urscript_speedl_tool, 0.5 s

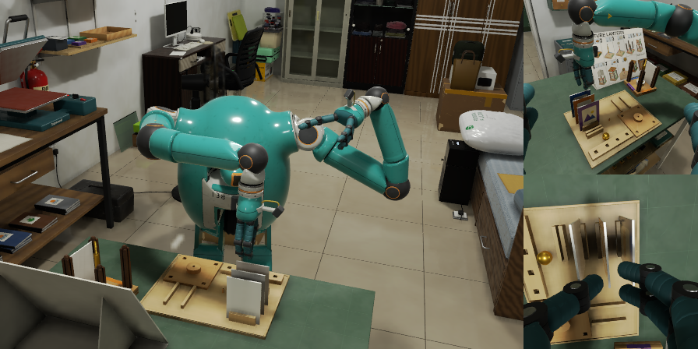R -9 671 1071, -2 100 -7, -28 -7 -96, 13, tips 0 -15 145, 12 14 147, -12 15 147. L 185 460 1343, -74 29 -61, -64 -2 77, 126, tips 0 75 145, 12 -74 147, -12 -74 147. Base. Camera 873, 2 40 92, 100 -4 0

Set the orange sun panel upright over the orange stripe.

speedl(in_tool([0.004, -0.004, 0.039, 0.01, -0.01, -0.01]), a=5) # right
rq_move(230) # right
set_thumb([0.000, 0.000, 0.000]) # right
set_index([0.000, 0.000, 0.000]) # right
set_middle([0.000, 0.000, 0.000]) # right
speedl(in_tool([0.000, 0.000, 0.000, 0.00, 0.00, 0.00]), a=5) # left
rq_move(0) # left
set_thumb([0.000, 0.000, 0.000]) # left
set_index([0.000, 0.000, 0.000]) # left
set_middle([0.000, 0.000, 0.000]) # left
set_base([0.000, 0.000, 0.000])
